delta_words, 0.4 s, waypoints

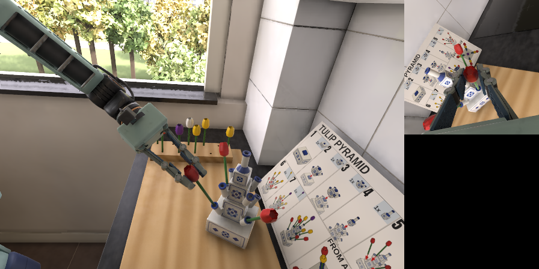R 4 328 380, 77 45 -46, -64 44 -63, 26. Base. Camera 1468, 4 51 86, 100 -8 0

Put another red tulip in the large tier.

R right 6 down 9 away 2 tipaway 0 close 8
